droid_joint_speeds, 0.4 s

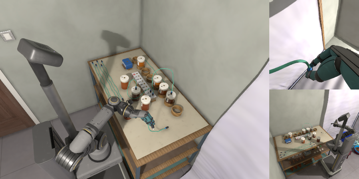R joints -47 -51 -19 144 79 -89 -85, 335 -130 455, 45 -60 -66, 37 -55 75, 3, tips 11 27 105, 16 47 106, 5 38 53. Torso joints 567. Base. Camera 59 -500 1187, 30 61 -73, 90 -43 0

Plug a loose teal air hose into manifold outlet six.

[0.00, 0.00, 0.00, 0.00, 0.00, 0.00, 0.00, 1.00, 0.000, 0.000, 0.000, 0.000, 0.000, 0.000, 0.000, 0.000, 0.000, 0.000, 0.000, 0.000, 0.000]
